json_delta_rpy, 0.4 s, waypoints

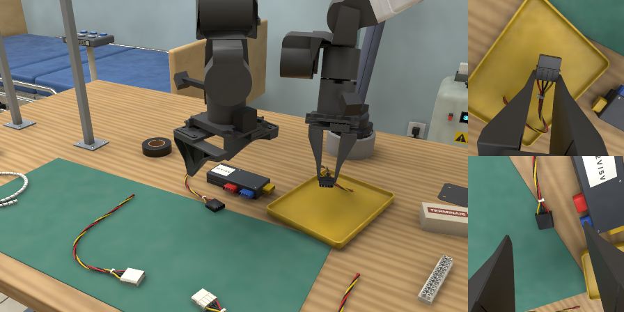R 339 -112 78, -1 0 -100, -98 18 1, 75. L 260 62 77, 26 10 -96, 37 -93 0, 22. Camera 805 279 393, -72 -53 -45, -59 81 0

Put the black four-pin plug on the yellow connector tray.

{"right": {"position": {"x": -9.9, "y": -22.6, "z": 30.1}, "rotation": {"roll": 0.5, "pitch": 0.0, "yaw": -0.2}}, "left": {"position": {"x": -0.6, "y": 2.1, "z": -51.3}, "rotation": {"roll": 0.4, "pitch": 0.2, "yaw": 0.0}, "grip": 0.16}}
